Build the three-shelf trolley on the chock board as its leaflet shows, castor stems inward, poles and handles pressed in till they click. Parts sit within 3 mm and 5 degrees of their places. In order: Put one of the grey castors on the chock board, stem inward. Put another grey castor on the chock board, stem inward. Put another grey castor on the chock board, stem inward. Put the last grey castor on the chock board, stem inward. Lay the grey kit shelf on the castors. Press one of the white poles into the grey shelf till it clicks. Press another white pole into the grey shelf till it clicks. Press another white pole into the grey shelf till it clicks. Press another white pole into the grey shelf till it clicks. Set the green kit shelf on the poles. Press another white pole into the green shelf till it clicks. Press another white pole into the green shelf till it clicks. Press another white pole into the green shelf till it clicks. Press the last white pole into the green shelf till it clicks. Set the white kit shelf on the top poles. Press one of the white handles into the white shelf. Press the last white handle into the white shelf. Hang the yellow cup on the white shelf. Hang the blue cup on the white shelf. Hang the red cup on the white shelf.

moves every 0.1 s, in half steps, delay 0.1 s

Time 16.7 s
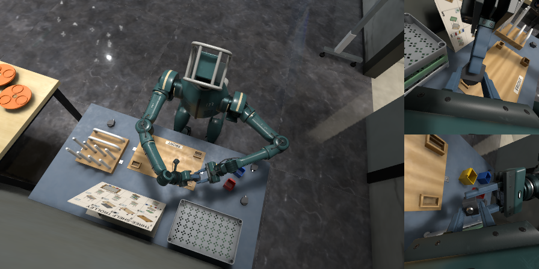C565 R519788313573566517565425514028e446757371 L520791312421558481475498597043e631753355

hold
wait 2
L500500500500500500527
hold
hold
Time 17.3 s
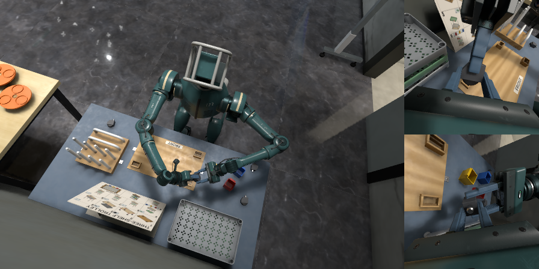C565 R519788313573566517565425514027e446757371 L520791312421558481475498597050e631753355

hold
hold
hold
L508494502
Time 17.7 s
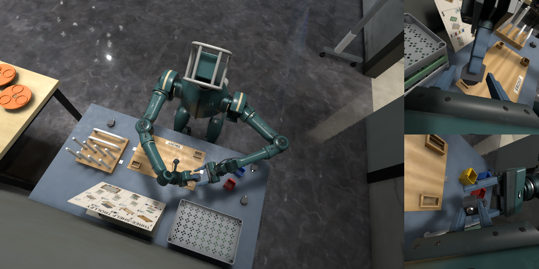C565 R519788313573566517565425514027e446757371 L520791312421558481475498597070e631753355

L520486504
R494506499 L535476507
R480516494 L545472508503500499500
R470522493496498503500 L556482501510494494500
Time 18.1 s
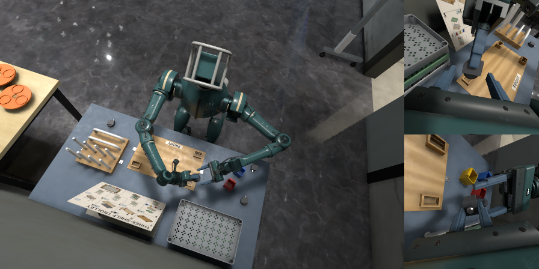C565 R517790313573566517565425515027e446758371 L527786313421558481475498597070e636753360

R472522494492492507500 L567506488521486486500
R477522497481484515500 L584528474532476478500
R484522500469472524500 L600548461542468472500
R488520505461462531500 L608556455545460467500
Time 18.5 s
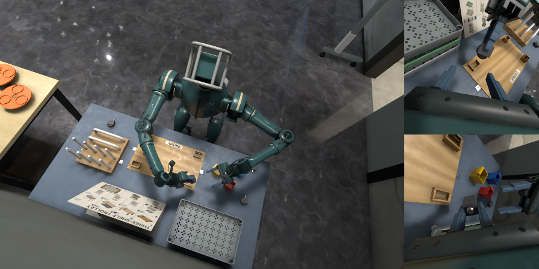C565 R512795312563576516569436533027e446757371 L545791309433572483458481589070e640753364

R492520507458454537500e510464498 L610558455544456464500
R493520505459448539500e521460495 L611560453540452463500
R494520506464446542500e527464496 L611560453536450462500e484490480
R494520506469444542500e532468495 L611560453532448461500e481490476
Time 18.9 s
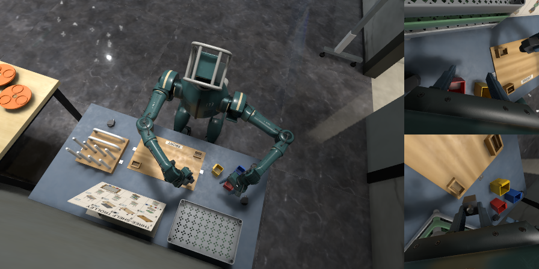C565 R510799313534594509562471572027e449750371 L569804299459591490425473561070e638752362

R494520506473444542500 L612558451528446460500e476490473
R494522506482450538500 L607558453523446460500
R497524505488460530500 L598552457516450461500
R499526502491474520500 L580542465511460467500
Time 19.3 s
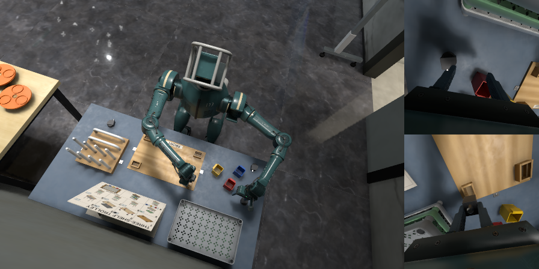C565 R509804314505600501535497594027e456746370 L592816290488599498403489523070e633751356

R501532503497488510500 L557530474506472476500
R502528501 L533518486503484486500
R500514500 L513506493501492494500
hold
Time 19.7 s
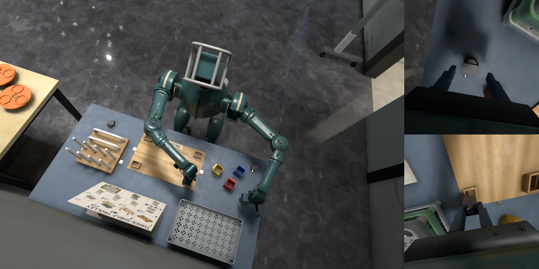C565 R509809314500600500530500595027e458748369 L600820286500600500400500508070e630751353

hold
hold
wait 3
R500500500494500506500
R501502498489500512500
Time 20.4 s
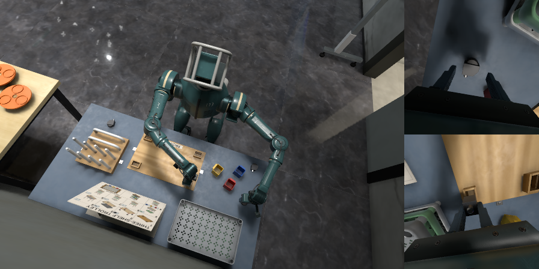C565 R509809315500600500530500595027e458748369 L600820286500600500400500508070e629751353

R503512499487498516500
R502522501488498514500
R502534501493500510500
R500540500497500505500e508514498
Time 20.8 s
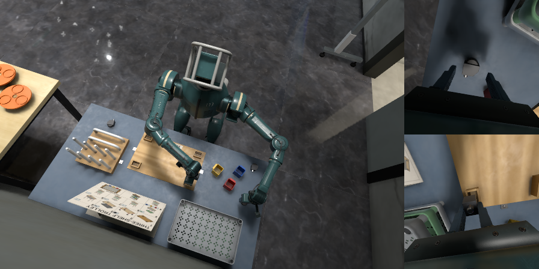C565 R509812314490599491529512595027e460748369 L600820286500600500400500508070e629751353

R500536500e505512498
R500526500e503508499
R500514500
hold
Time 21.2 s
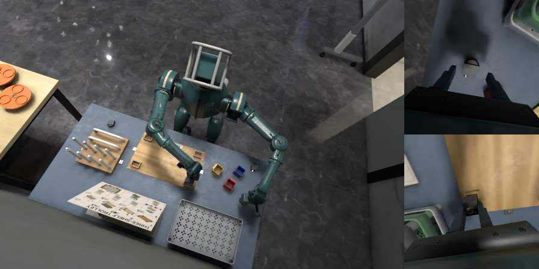C565 R509819314488599490529513595027e461750369 L600820286500600500400500508070e629751353

R500500500
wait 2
R500504500
R500508500
R500510500
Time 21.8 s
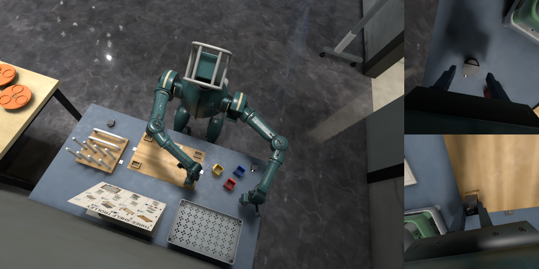C565 R509820314488599490529513595027e461750368 L600820286500600500400500508070e629751353

R502510501
R504506502
R509506505 L500502500
R509508505504500497500
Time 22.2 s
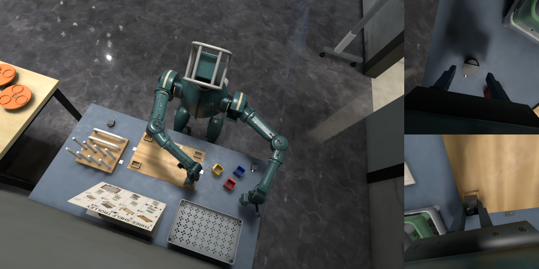C565 R510821315488599490529513595027e461751368 L600820286500600500400500508070e629751353

R504510502506500494500
R501508503507500490500
R499508502508500489500
R498508499510500490500
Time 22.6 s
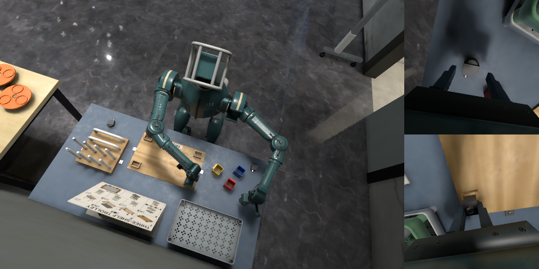C565 R510823314493600494530508595027e460753368 L600820286500600500400500508070e629751353

R498510499509498491500
R498510499506500492500
R497510501503500495500
hold
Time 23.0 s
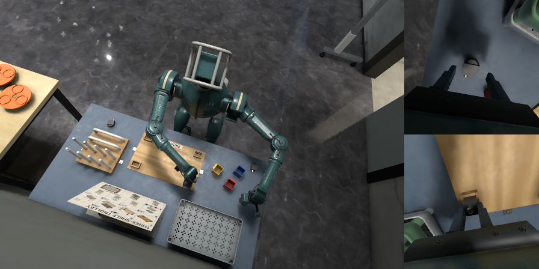C565 R510824314500600499530501596027e459755368 L600820286500600500400500508070e629751353

R497508501502500501500
hold
R500500500500500500500
hold
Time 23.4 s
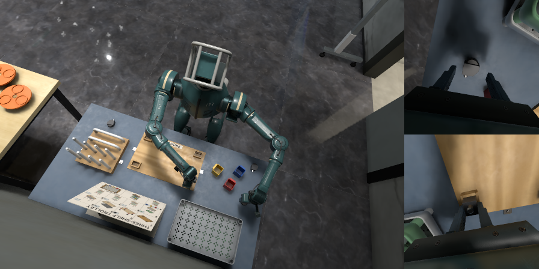C565 R510824314500600499529501596027e458756369 L600820286500600500400500508070e629751353

hold
hold
hold
R500500500500500500523
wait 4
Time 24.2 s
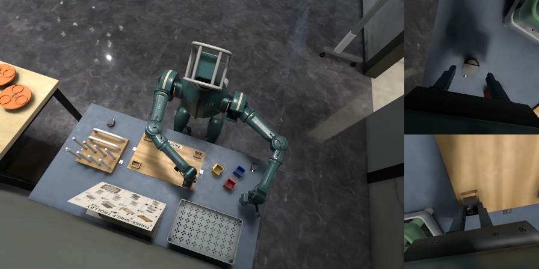C565 R510824314500600499529501596028e458756369 L600820286500600500400500508070e629751353

hold
hold
hold
R500494500
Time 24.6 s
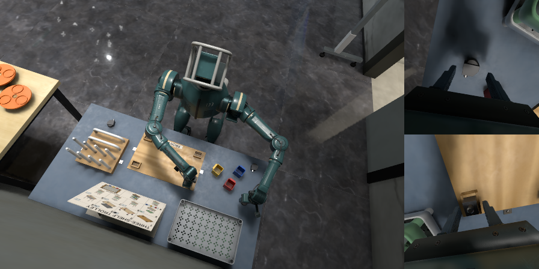C565 R510824314500600499529501596050e458756369 L600820286500600500400500508070e629751353

R499480502502500501500
R498462504502498501500
R495444504499494497500
R491438509498482492500
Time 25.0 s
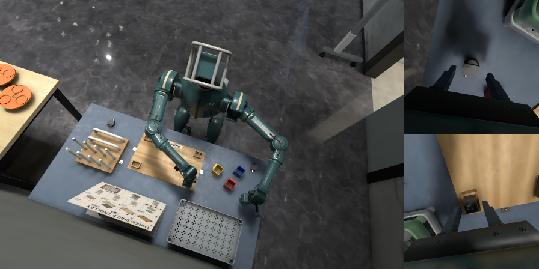C565 R510818315500600499528501596050e457752369 L600820286500600500400500508070e629751353

R482444520494466486500
R474448532489452478500e408478528
R469448538483440473500e393488538
R466448543477434472500e391498548
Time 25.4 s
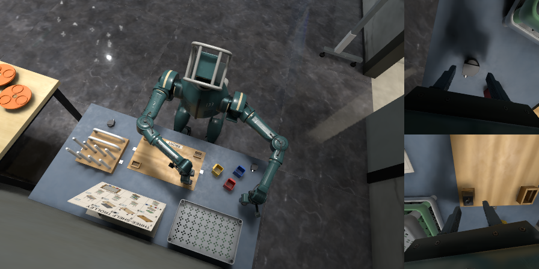C565 R505806320513599495501505600050e439747374 L600820286500600500400500508070e629751353

R465450545474434472500e396510555
R465450545470434475500e408516558
R465450545466436475500e414524563
R465450545463438476500e420526569
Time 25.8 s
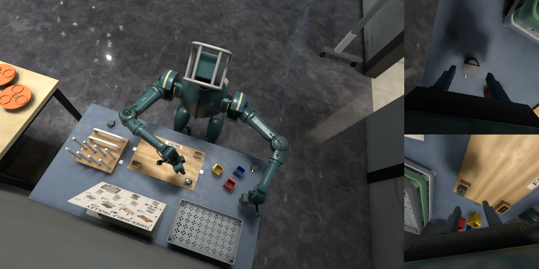C565 R498795329537592487456530585050e418751387 L600820286500600500400500508070e629751353

R463450544458440477500e431526570
R464452542457442479500
R468456539456448481500
R473464533460460486500
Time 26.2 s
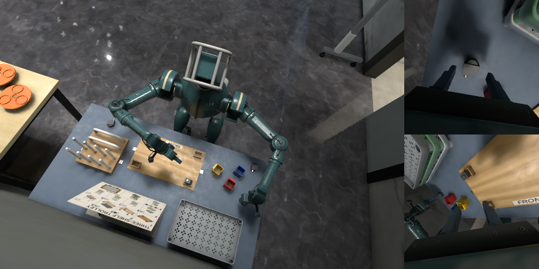C565 R490784339559579481434560546050e404757403 L600820286500600500400500508070e629751353

R481474524471472491500
R488484514483482493500
L500500500
hold
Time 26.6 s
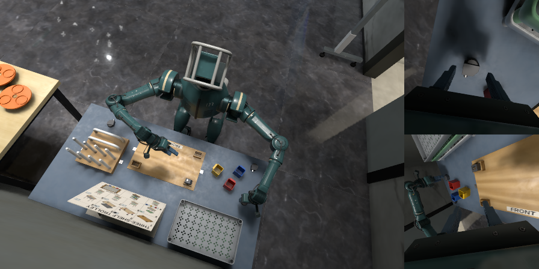C565 R486779343568571479433571521050e401760409 L600820286500600500400500508070e629751353

hold
hold
L499516502
L501534503
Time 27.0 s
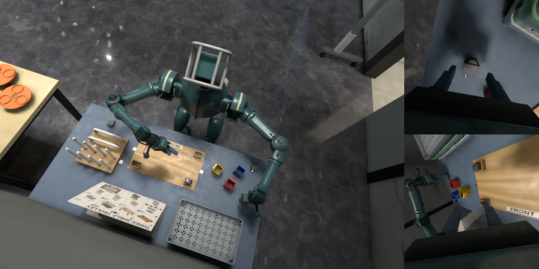C565 R487779344568571479433571521050e401760409 L600821286500600500400500508070e629752353

L501550503
L500552500
L500546500
L500534500
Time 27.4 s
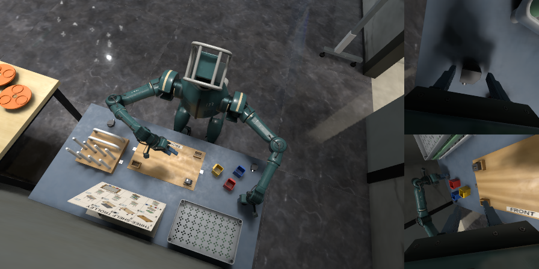C565 R487779343568571479433571521050e401760409 L600832286500600500400500508070e628755352

L500518500
hold
hold
L500498500500500500460
L500498500500498500460
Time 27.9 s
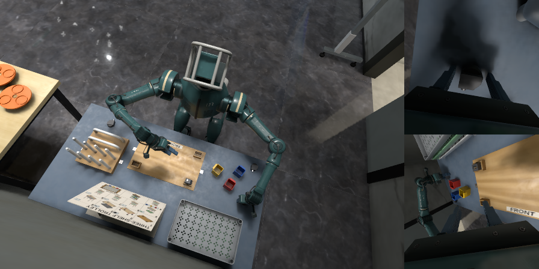C565 R487779343568571479433571521050e401760409 L600834286500600500400500508070e628756352

L500500500500498500460
L500500500500500500460
L500500500500500500460
L500500500500500500460
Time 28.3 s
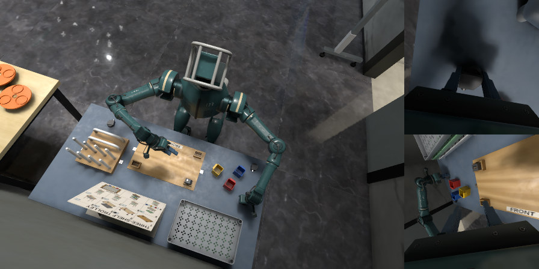C565 R487779343568571479433571521050e401760409 L600834286500600500400500508044e628756352

L500500500500500500490
L500500500500500500490
L500500500500500500490
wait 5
R515500490498506499505 L500482500
R535502478496514498500 L497464501
R560504459496522495500e524490459 L486452504503494504500
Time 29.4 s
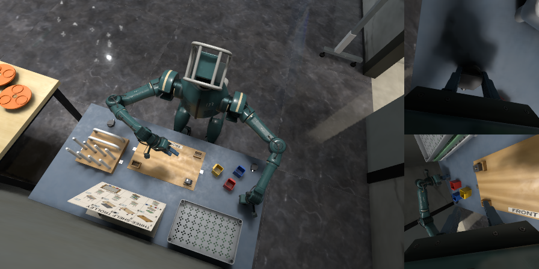C565 R490780341567570475434572523055e402760407 L600830286500600500400500508043e629755352

R579506445493530492500e536486445 L468450508508486506500
R595506433492536489500 L436446514515474510500e479478484
R602508427490538485500 L406442520522462514500
R606510425489538483500 L388444522528454515500
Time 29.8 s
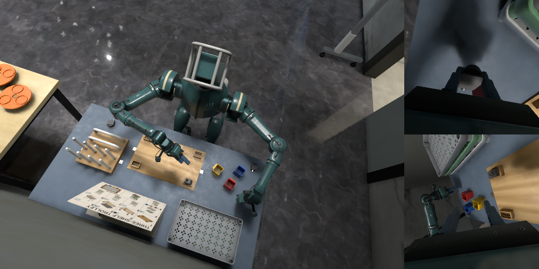C565 R509781327563563455447577534055e412757393 L587818289492599509401493488043e625751350

R603510426490536481500 L383446524532452512500
R594514430491530484500 L379444526535452512500
R579522436493522487500 L380446525536454510500
R556524450496514491500 L388450524535456507500
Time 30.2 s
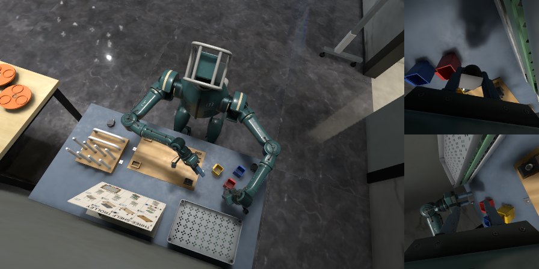C565 R530785313559553439464585538055e430763379 L561806294477593527412492452043e613749343

R531520467 L398456521531462505500
R513510484 L424466514525472504500
L451478510517482502500
R499502497 L478490504509490500500e486492497
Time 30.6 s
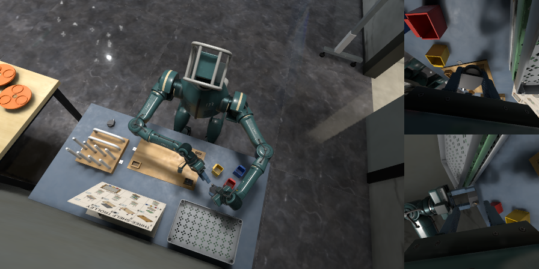C565 R534787308558551437466586539055e435765376 L544799298467586538425500434043e604748339

hold
L500500500
hold
hold
hold
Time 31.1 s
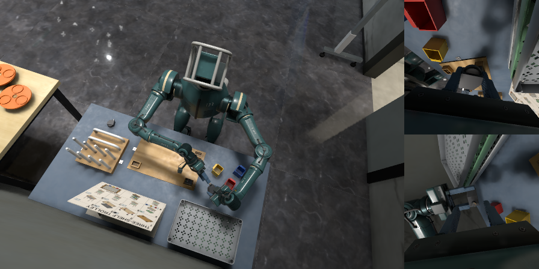C565 R534788308558551437466586539055e435766376 L543798298466586539426501433043e603747339

hold
R507512490
R516524479499500497500
R528530469
R530530466
